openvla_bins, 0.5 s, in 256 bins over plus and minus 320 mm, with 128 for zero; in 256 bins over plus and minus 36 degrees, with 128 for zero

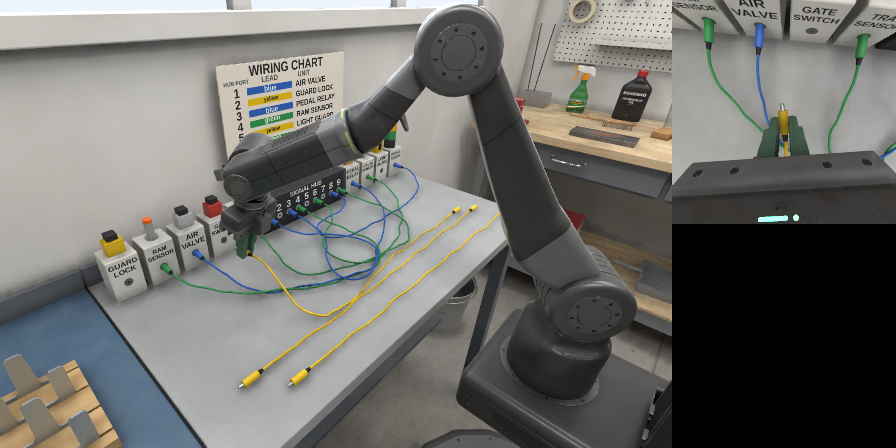R -192 55 820, -23 76 61, 54 -42 73, 11. Base. Camera 556, 1 -86 -51

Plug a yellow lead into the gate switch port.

111 126 160 127 156 145 1 128 128 128
